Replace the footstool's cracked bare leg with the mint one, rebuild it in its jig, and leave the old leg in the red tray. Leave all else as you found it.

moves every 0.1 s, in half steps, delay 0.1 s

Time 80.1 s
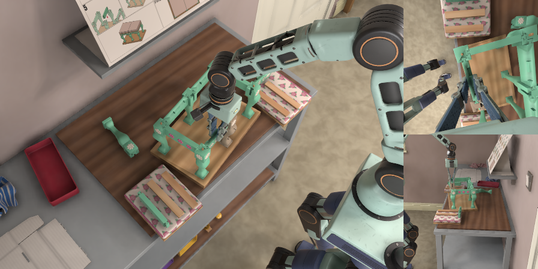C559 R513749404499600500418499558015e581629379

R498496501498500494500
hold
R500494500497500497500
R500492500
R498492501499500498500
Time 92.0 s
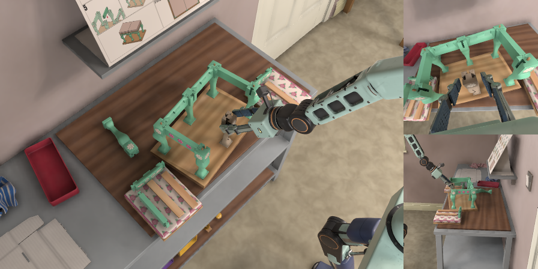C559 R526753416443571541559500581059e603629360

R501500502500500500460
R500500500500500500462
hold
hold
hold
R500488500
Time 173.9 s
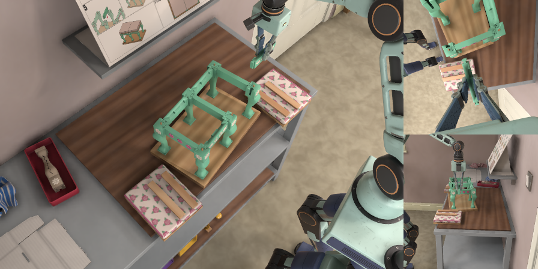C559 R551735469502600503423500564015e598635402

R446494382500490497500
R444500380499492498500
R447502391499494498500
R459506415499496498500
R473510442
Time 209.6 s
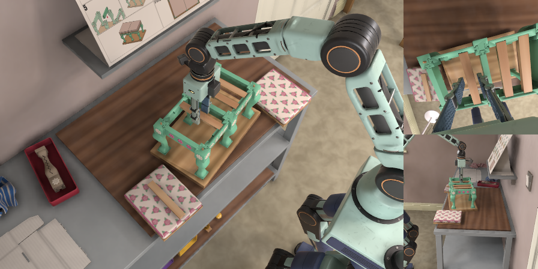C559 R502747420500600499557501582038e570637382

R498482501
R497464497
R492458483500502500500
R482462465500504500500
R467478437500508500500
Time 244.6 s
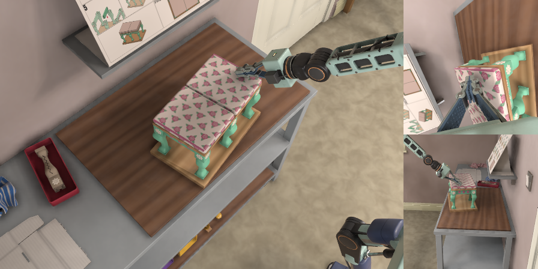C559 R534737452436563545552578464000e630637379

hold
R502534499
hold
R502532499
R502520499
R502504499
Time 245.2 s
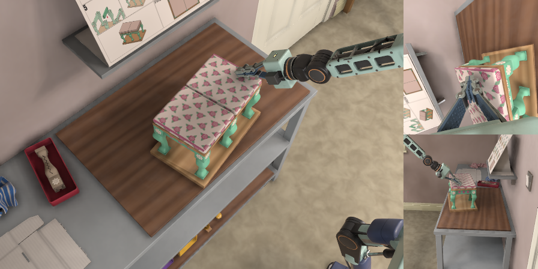C559 R534737452436562545551578465000e630637379

R502482499
R505462496497500497540
R515454483500500500540
R528466472503500503540
R550480451505500509540
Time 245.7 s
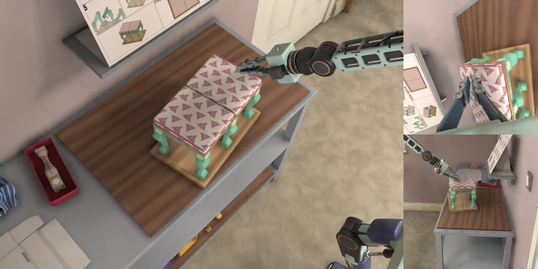C559 R537730450437564545552577463013e635633376

R568490434509500514540e533458442
R580492424511500517540
R577494424512500518540
R569496436509500514528
R554498449506500508500
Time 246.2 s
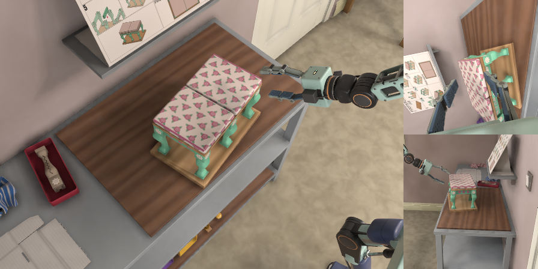C559 R553727433430551550542586470076e643623362

R532500466504500505500
R517502483
R508500494
hold
hold
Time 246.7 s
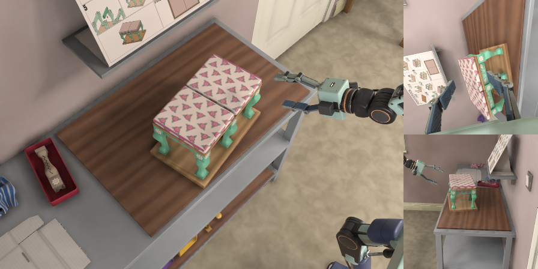C559 R562727425428547551538588473090e646620356

hold
hold
hold
hold
hold
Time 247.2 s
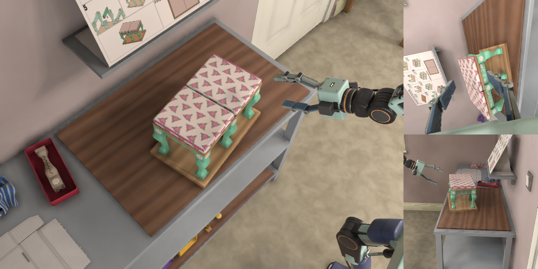C559 R562727425428547551538588473090e646620355

hold
hold
hold
hold
hold
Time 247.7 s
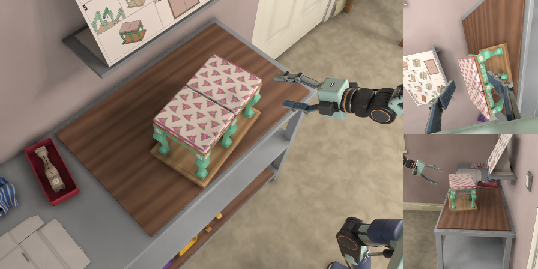C559 R562727425428547551538588473090e646620355

done
